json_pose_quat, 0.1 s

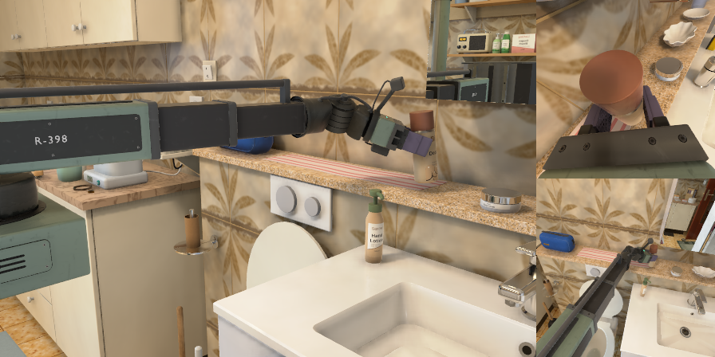R 804 -269 1115, 59 -73 -34, -78 -63 0, 46. Base. Camera -111 -835 1287, 64 73 -23, 75 -66 -1
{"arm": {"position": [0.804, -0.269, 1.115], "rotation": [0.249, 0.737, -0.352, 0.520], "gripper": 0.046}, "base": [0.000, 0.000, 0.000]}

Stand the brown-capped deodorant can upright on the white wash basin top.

{"arm": {"position": [0.781, -0.221, 1.120], "rotation": [0.257, 0.729, -0.355, 0.525], "gripper": 0.036}}
